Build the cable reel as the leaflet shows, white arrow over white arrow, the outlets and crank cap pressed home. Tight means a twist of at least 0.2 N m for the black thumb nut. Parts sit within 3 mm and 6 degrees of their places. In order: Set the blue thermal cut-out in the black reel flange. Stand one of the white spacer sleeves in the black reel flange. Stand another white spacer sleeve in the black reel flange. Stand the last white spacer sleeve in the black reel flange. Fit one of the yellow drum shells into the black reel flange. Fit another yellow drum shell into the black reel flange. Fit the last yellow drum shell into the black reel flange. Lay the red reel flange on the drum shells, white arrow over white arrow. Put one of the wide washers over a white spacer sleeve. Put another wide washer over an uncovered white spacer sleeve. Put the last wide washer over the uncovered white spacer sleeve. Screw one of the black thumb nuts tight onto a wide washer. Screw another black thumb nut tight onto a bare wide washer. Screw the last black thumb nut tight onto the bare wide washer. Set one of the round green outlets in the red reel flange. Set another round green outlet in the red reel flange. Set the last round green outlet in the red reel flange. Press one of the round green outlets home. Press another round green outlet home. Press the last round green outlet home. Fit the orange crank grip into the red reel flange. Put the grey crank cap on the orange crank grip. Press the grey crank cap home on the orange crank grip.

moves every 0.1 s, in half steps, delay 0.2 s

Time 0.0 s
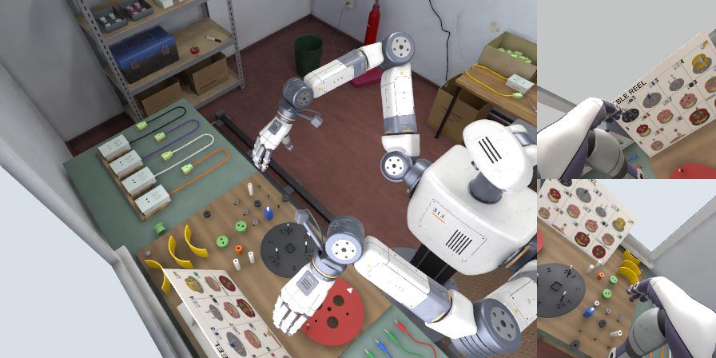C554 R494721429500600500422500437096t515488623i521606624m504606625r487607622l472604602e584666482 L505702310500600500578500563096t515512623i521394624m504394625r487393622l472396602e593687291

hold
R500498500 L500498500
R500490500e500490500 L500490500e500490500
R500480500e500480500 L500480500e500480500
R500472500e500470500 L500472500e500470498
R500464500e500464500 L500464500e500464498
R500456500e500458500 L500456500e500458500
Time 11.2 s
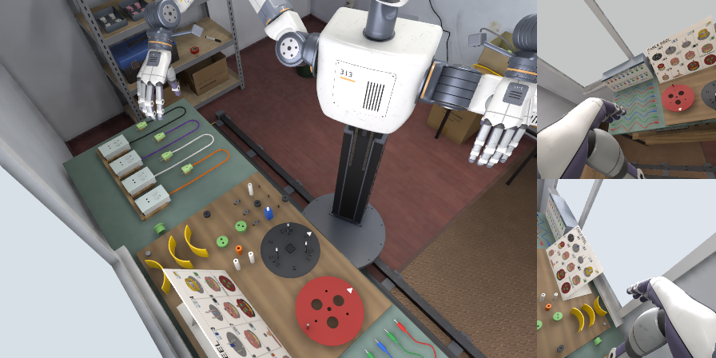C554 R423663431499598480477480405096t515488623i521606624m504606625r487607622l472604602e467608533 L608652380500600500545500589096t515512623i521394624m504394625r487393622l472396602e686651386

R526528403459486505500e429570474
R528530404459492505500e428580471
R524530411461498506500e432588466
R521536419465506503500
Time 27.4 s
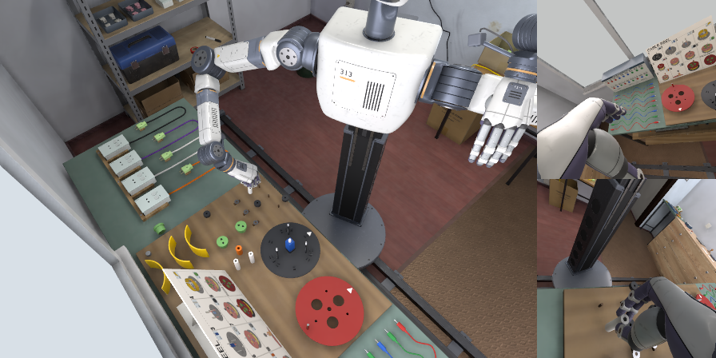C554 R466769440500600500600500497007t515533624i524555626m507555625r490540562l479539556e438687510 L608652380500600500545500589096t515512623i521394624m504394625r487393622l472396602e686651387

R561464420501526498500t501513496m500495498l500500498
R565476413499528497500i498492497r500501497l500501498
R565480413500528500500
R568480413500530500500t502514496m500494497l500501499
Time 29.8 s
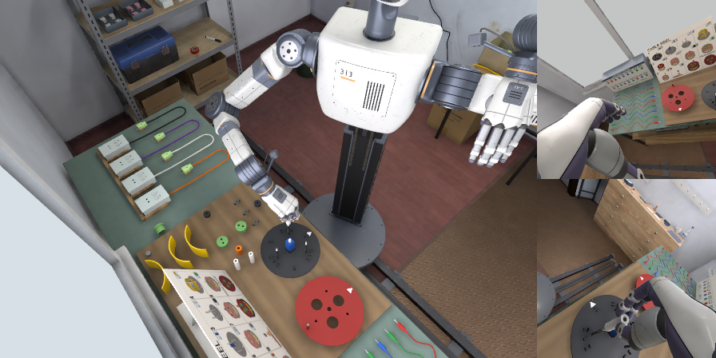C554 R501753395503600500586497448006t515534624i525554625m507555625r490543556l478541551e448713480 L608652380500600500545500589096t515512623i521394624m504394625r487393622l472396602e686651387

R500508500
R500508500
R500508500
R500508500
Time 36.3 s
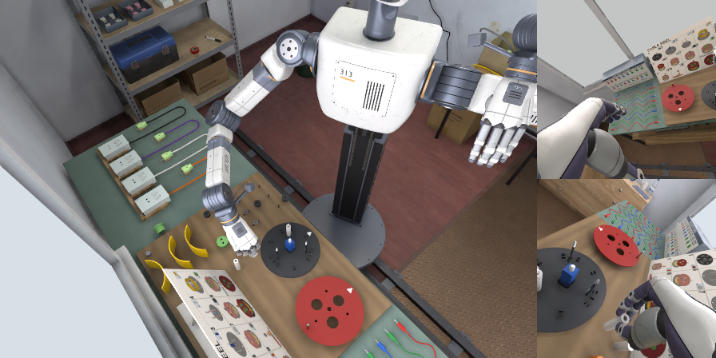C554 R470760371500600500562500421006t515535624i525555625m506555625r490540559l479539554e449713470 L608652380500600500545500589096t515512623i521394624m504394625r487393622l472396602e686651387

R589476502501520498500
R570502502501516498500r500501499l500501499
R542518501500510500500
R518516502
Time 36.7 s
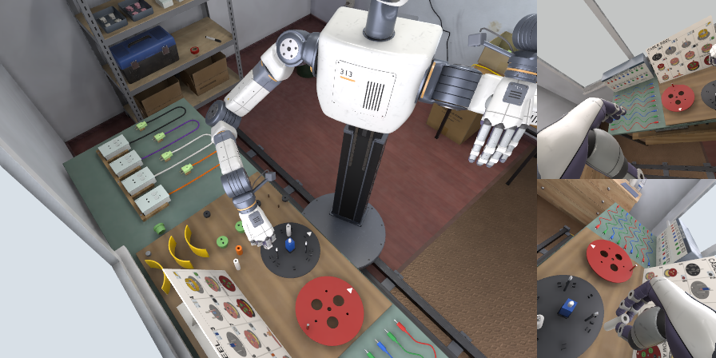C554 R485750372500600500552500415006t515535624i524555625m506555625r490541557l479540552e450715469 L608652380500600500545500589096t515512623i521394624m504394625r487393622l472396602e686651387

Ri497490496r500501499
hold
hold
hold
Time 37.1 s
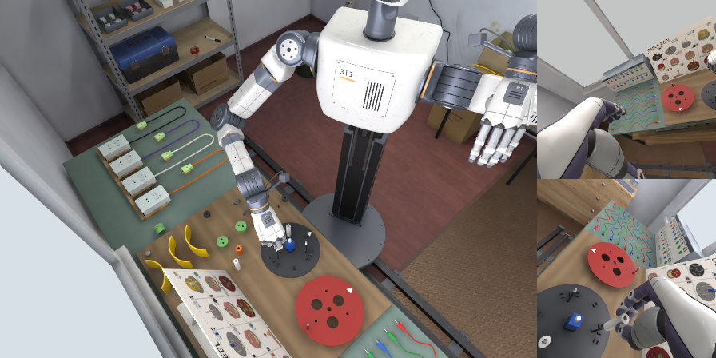C554 R491752372499600500548500412006t515535624i524555625m506555625r490542557l478541551e452717469 L608652380500600500545500589096t515512623i521394624m504394625r487393622l472396602e686651387

R499502502495500497500
R498502503490500496500
R498504503
R499508502
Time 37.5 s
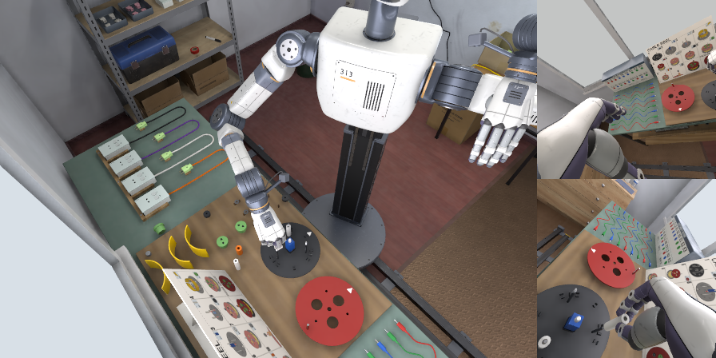C554 R491752372500600499548499412006t515534624i524555625m506555625r490542556l478541551e452717470 L608652380500600500545500589096t515512623i521394624m504394625r487393622l472396602e686651387

R501510498
R501510498
R500510500
R500510500
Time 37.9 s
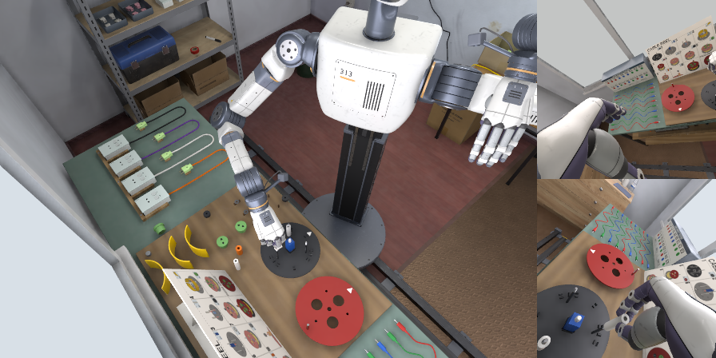C554 R491754373501600496548496412006t515534624i524555625m506555625r490542556l478541551e453718472 L608652380500600500545500589096t515512623i521394624m504394625r487393622l472396602e686651387

R500506500
hold
hold
R500514500
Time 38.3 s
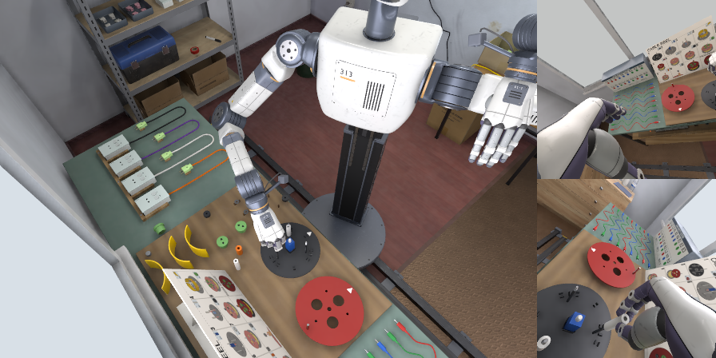C554 R491756373501600496548496412006t515534624i524555625m506555625r490542556l478541551e453718472 L608652380500600500545500589096t515512623i521394624m504394625r487393622l472396602e686651387

R500532500
R500548500
R500558500
R500560500
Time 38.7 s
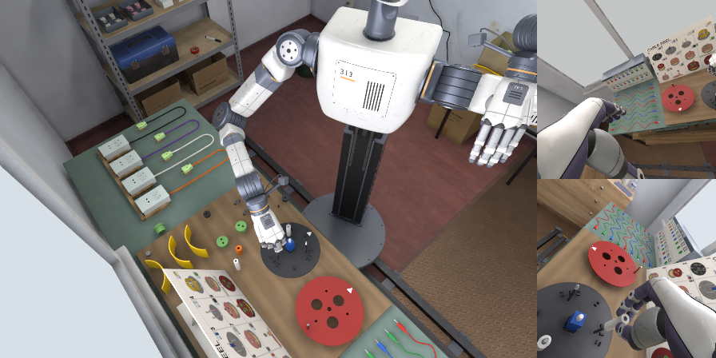C554 R491759373501600496548496412006t515534624i524555625m506555625r490542556l478541551e454719473 L608652380500600500545500589096t515512623i521394624m504394625r487393622l472396602e686651387

R500556500
R500542500
R500526500
R502512501
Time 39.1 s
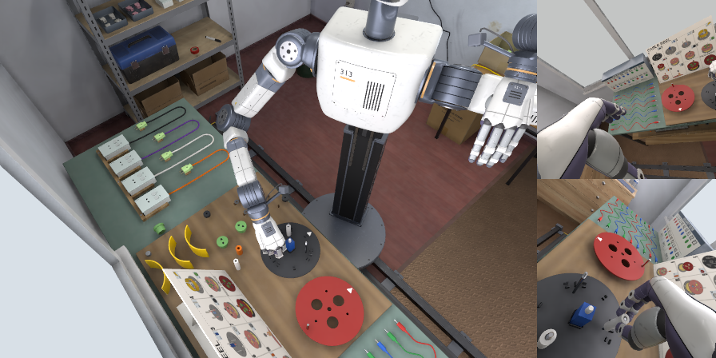C554 R491771373501600496548496412006t515534624i524555625m506555625r490542556l478541551e457722474 L608652380500600500545500589096t515512623i521394624m504394625r487393622l472396602e686651387

hold
hold
hold
Rt501508498i499495498m500496498
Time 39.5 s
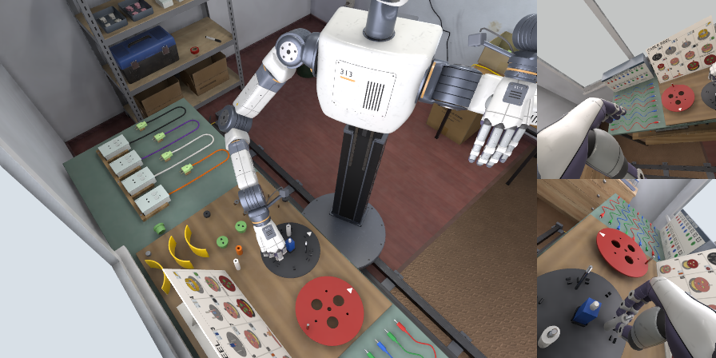C554 R491774373501600496548496412006t515534624i524555625m506555625r490542556l478541551e458723474 L608652380500600500545500589096t515512623i521394624m504394625r487393622l472396602e686651387

Rt501500500i500499500m500499500
Rt500498500i500502500m500502500
Rt500497500i500504500m500504500
Rt500492500i500511500m500512500r500499502l500499501
R500494500t500492500i500511500m500511500r500497503l501497503
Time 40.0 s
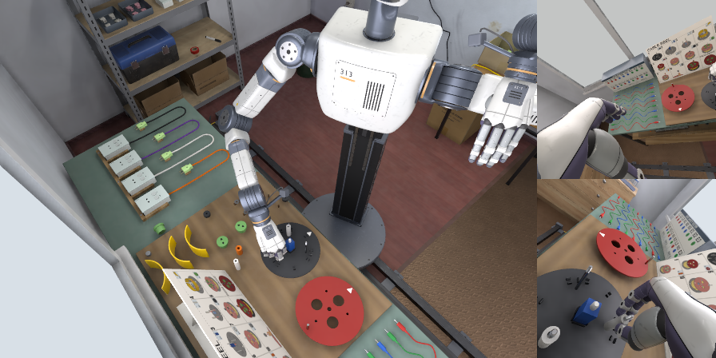C554 R491774373501600496548496412009t515532624i524557626m506556626r490542556l478541551e458723474 L608652380500600500545500589096t515512623i521394624m504394625r487393622l472396602e686651387

R498468499t500497500i500506500m500507500r500499506l501498505
R492438497t500501500m500501500r500500504
R471420493502504501500r500499503l500500502
R448420488503508499500t500499500i500501500m500501500r500500502l500500502
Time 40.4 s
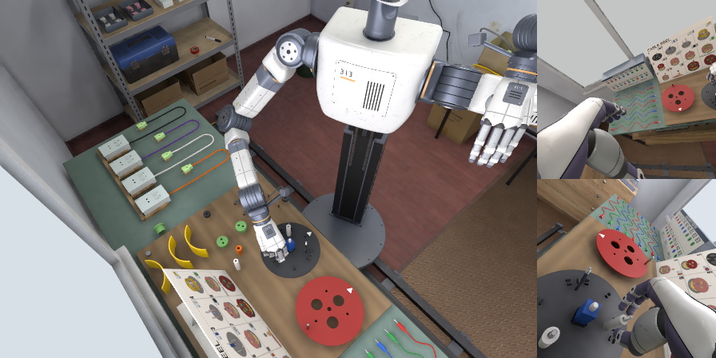C554 R491772373501600496548496412027t515525624i524567626m506568625r490540560l479539554e457722474 L608652380500600500545500589096t515512623i521394624m504394625r487393622l472396602e686651387

R421446483503512499500t500499500r500500502
R400476479504514500500r500500502l500500502
R391500478504516500500r500500502l500500502
R396514476503516502500
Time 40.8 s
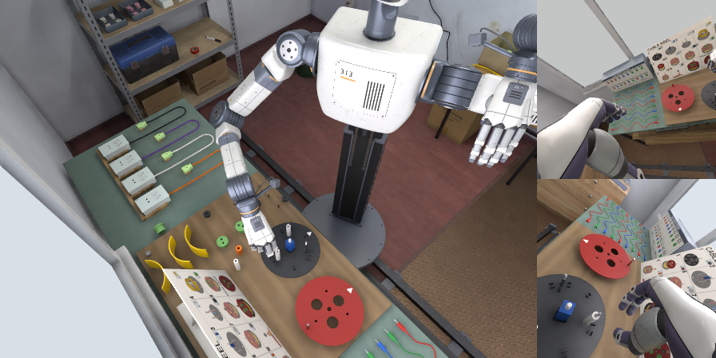C554 R481757370501600497543497410027t515526624i524568626m506568625r491540563l479539557e451716472 L608652380500600500545500589096t515512623i521394624m504394625r487393622l472396602e686651387

R421536483502512501500
R448550488502508501500
R476560497r500500501
R491556499
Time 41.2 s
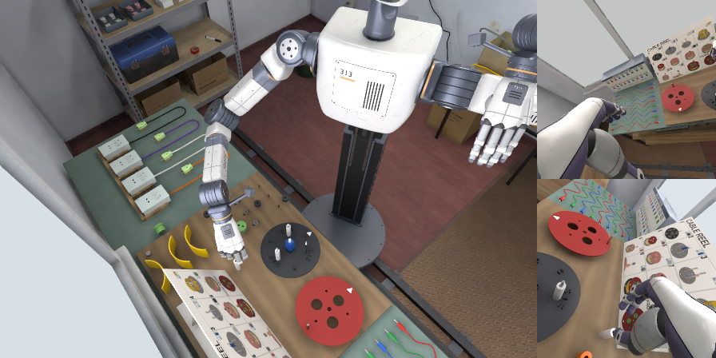C554 R460760366500600500534500406028t515526624i524568626m506568625r491540565l478539559e448713469 L608652380500600500545500589096t515512623i521394624m504394625r487393622l472396602e686651387

R497536501
hold
hold
hold
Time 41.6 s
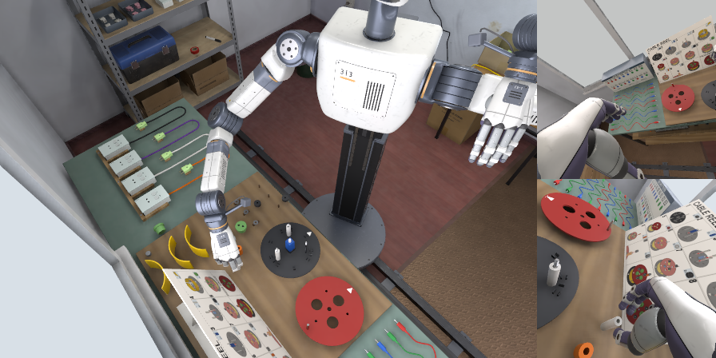C554 R457770366500600501532501405028t515526624i524568626m506569625r491540566l478539559e451715468 L608652380500600500545500589096t515512623i521394624m504394625r487393622l472396602e686651387

R500510500
R501520498t500505500i499494500m500495500
R501524498
R500524500t500505500i500494500m500494500
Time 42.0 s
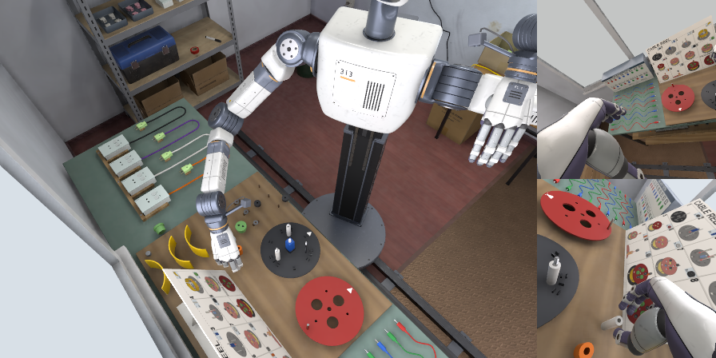C554 R457772365500600500532500405027t515526624i524568626m506568625r491540566l478539559e451716468 L608652380500600500545500589096t515512623i521394624m504394625r487393622l472396602e686651387

R502516501t500504500i500494500m500494500
Rt500504500i500494500m500494500
R500502500t500504500i500494500m500494500
Rt500499500i500498500m500494500
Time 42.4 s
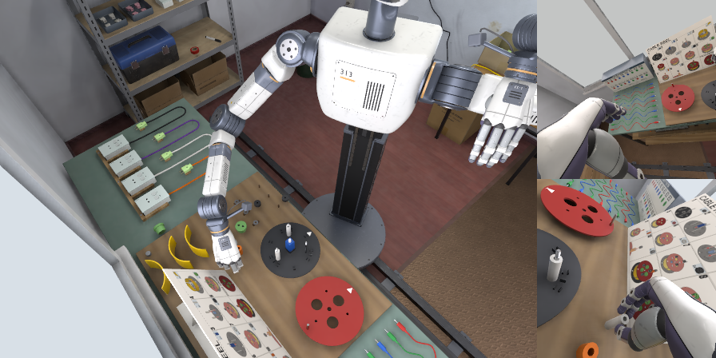C554 R457776365500600500532500405013t515532624i524560626m506560626r491540566l478539559e452717468 L608652380500600500545500589096t515512623i521394624m504394625r487393622l472396602e686651387

Rt500501499i500497499m500499499
Rt501509498i499495498m500498498r500500499
Rt502516495i499493497m500496497r500500497l501500498
Rt502517495i498492497m499494497
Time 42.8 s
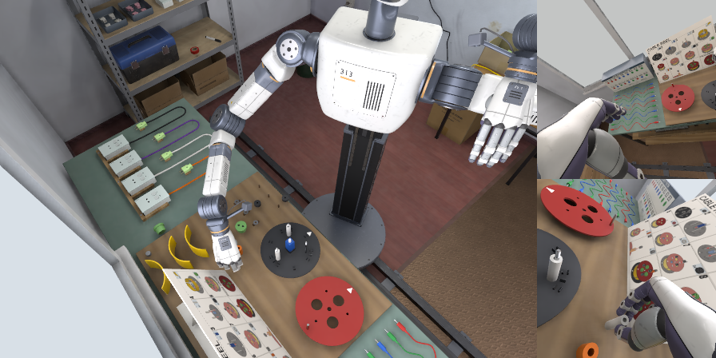C554 R457776365500600500532500405010t515531624i524556626m506556625r491540566l478539559e453717468 L608652380500600500545500589096t515512623i521394624m504394625r487393622l472396602e686651387

Rr500500497l501501497
R500494500i498491497m499493497r500500497
R500470500t501514495m500493497l501500498
R500442500r500500497l500500498
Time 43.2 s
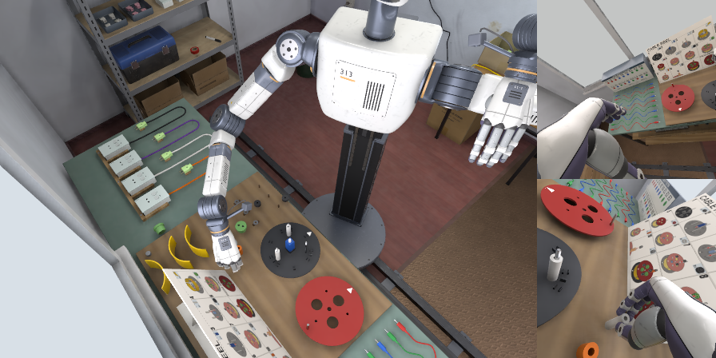C554 R457776365500600501532501405006t515535624i524556626m506556625r491540563l479539556e453717468 L608652380500600500545500589096t515512623i521394624m504394625r487393622l472396602e686651387

R509418501t501515495l500500498
R521408504500502500500r499500497l500500498
R548416510500504500500l500501498
R573440516500506500500t501516495i497491497r500501498l500501498
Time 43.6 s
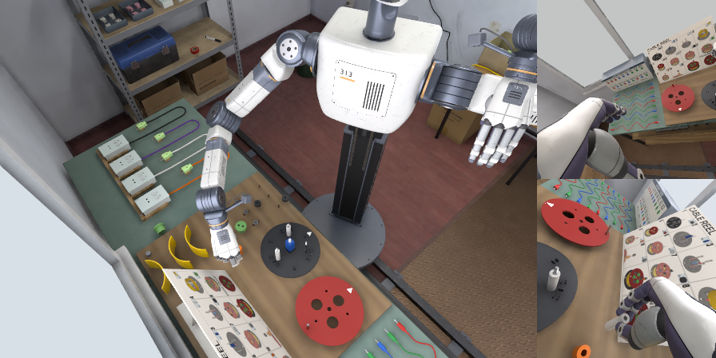C554 R458762365500600500532500405006t515535624i525556626m506556625r491540559l479540554e450714469 L608652380500600500545500589096t515512623i521394624m504394625r487393622l472396602e686651387

R592466519500508500500
R601484520501510498500
R603492521501508498500i498490496r499501499l500501499
R605496522500508500500
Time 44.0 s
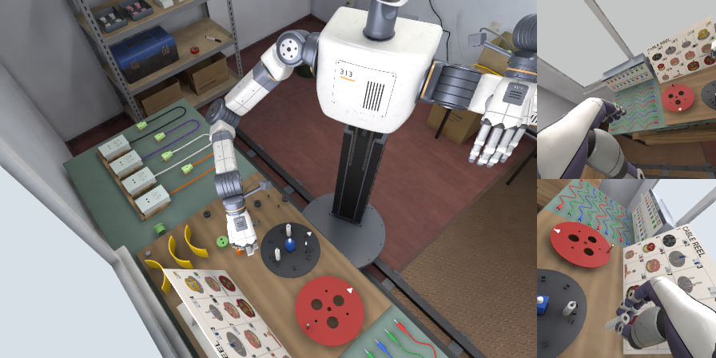C554 R474751369499600500527500404006t515535624i524556626m506556625r491541557l479541552e449714471 L608652380500600500545500589096t515512623i521394624m504394625r487393622l472396602e686651387

R605494522500508500500
R603494521501508498500t500516494r500502499
R603494521501508498500
R599498520500508500500
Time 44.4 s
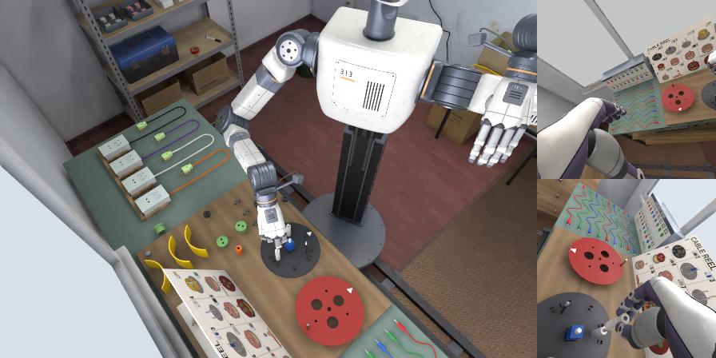C554 R496750374500600500521500402006t515535624i524556626m506556625r490541556l478542551e456721470 L608652380500600500545500589096t515512623i521394624m504394625r487393622l472396602e686651386

R574510514500506500500
R542522508500504500500
R517518504
hold
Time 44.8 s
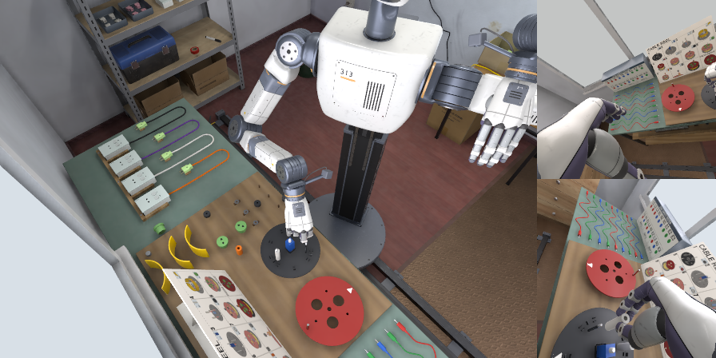C554 R514751377500600500516500401006t515535624i524556626m506556625r490543556l478542551e466728467 L608652380500600500545500589096t515512623i521394624m504394625r487393622l472396602e686651386

hold
hold
hold
R500500500497500498500
R501502503495500497500
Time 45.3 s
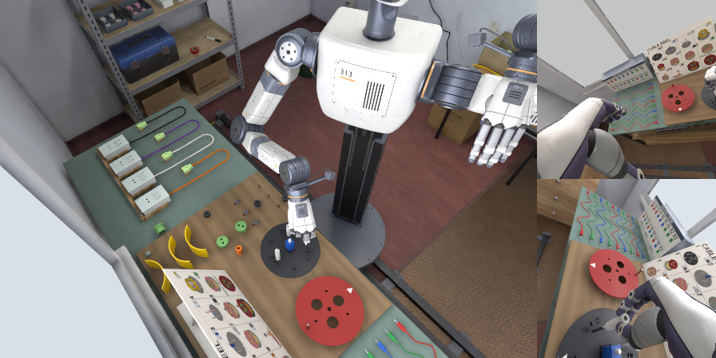C554 R515752377500600500516500401006t515535624i524556626m506556625r490543556l478542551e468729467 L608652380500600500545500589096t515512623i521394624m504394625r487393622l472396602e686651387

R501506503
R500510500498500499500
R500512500
R500510500
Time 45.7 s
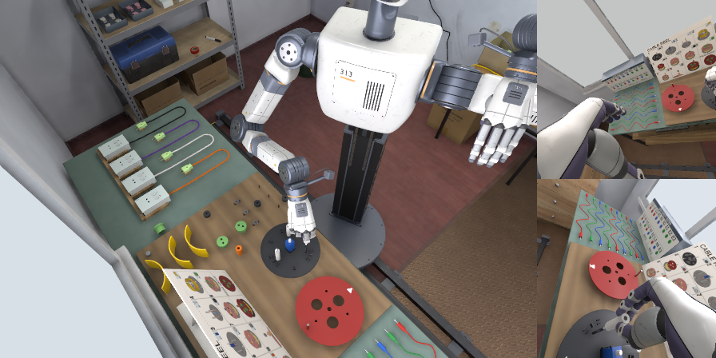C554 R515753378502600498515497401006t515535624i524556626m506556625r490543556l478542551e468729469 L608652380500600500545500589096t515512623i521394624m504394625r487393622l472396602e686651387

R500508500
R500508500
R500506500
hold
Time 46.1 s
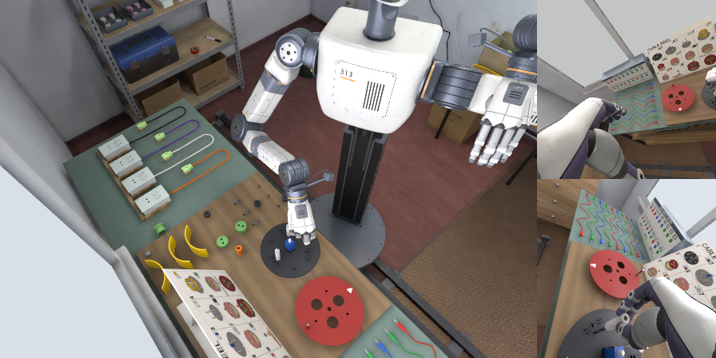C554 R515755377502600497516497401006t515535624i524556626m506556625r490543556l478542551e468729470 L608652380500600500545500589096t515512623i521394624m504394625r487393622l472396602e686651387

hold
R500516500
R500532500
R500548500
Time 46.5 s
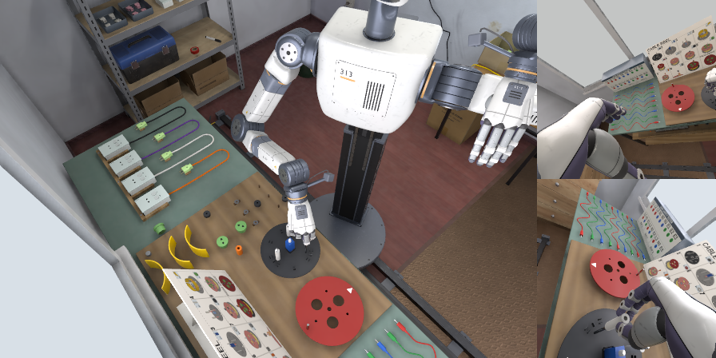C554 R515756377502600497515497401006t515535624i524556626m506556625r490543556l478542551e468730471 L608652380500600500545500589096t515512623i521394624m504394625r487393622l472396602e686651387

R500558500
R500560500
R500554500
R500540500
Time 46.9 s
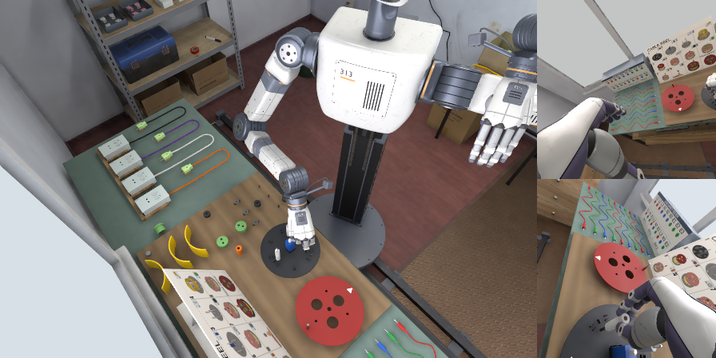C554 R515767377502600498515497401006t515535624i524556626m506556625r490543556l478542551e470731473 L608652380500600500545500589096t515512623i521394624m504394625r487393622l472396602e686651387

R500526500
R500514500
hold
hold
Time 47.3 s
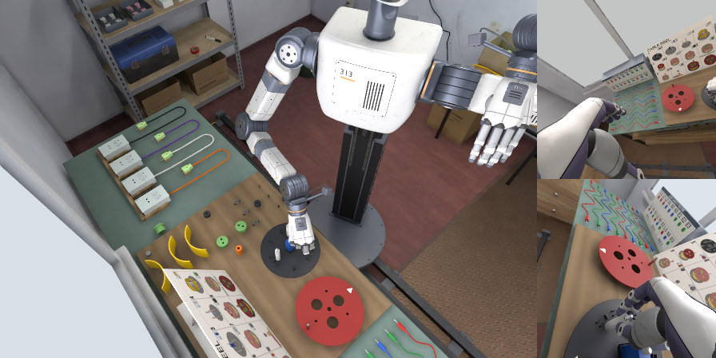C554 R515774378502600498515497401006t515535624i524555626m506556625r490543556l478542551e471732476 L608652380500600500545500589096t515512623i521394624m504394625r487393622l472396602e686651387

Rt501512496i498493497m500495497
Rt500504499i499498499m500498499
Rt500499500i500501500m500501500
Rt500497500i500503500m500503500
Rt500495500i500505500m500505500
R500494500t500491500i500511500m500510500r500498504l500500503
R500470500t500495500i500508500r500499504l500499503
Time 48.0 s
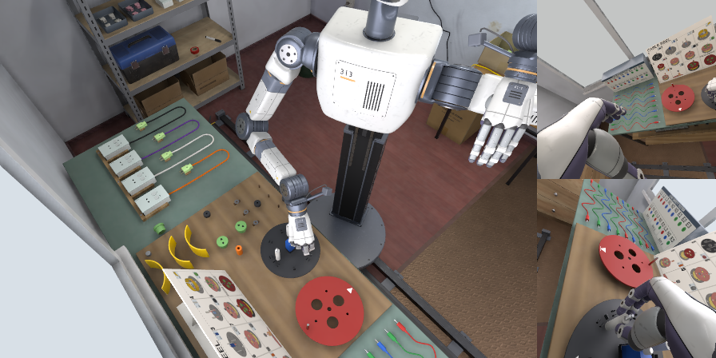C554 R515775378502600497515497401011t515532624i524558626m506559625r490543556l478542551e471732476 L608652380500600500545500589096t515512623i521394624m504394625r487393622l472396602e686651387

R498440499m500504500r500498507l501498506
R484418499500504500500l500499503
R466412502500508500500t500504500i500496500m500496500r500499506l501499505
R435436501502514501500t501506499i499497499m500499499r500500503l501499503
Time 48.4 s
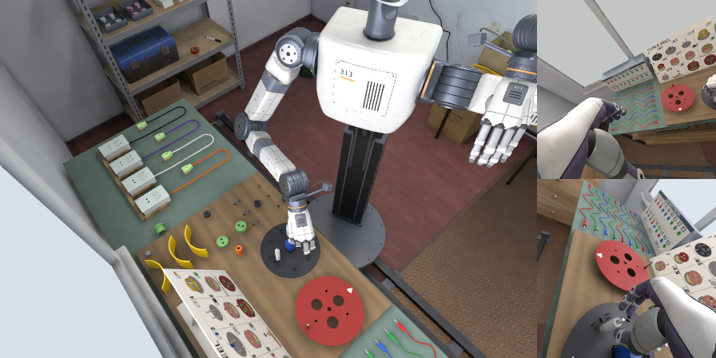C554 R515766377502600497515497401026t515526624i524567626m506567625r490541562l479540556e470731475 L608652380500600500545500589096t515512623i521394624m504394625r487393622l472396602e686651387

R411470502503520499500t500503500i500497500m500497500r500500502
R395496501503524499500t501505499i499497499m500498499r500500499
R394512503500524500500t500500501i500499501m500499501r500500501
R392518502501526503500t500504499i500498499m500499499r500500499
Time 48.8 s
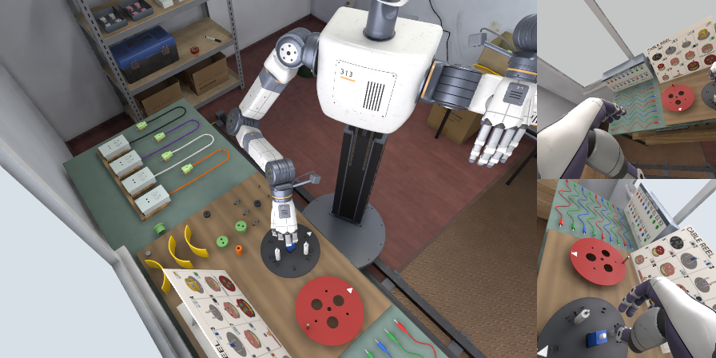C554 R500755378502600498503498400018t515531624i524564625m506564625r490540566l479539559e464727475 L608652380500600500545500589096t515512623i521394624m504394625r487393622l472396602e686651387

R392518502502526501500t500498500i500501500m500501500r500500501
R392518502502524501500t500498500i500501500m500500501
R392518502500524500500m500500501
R394516503500524500500
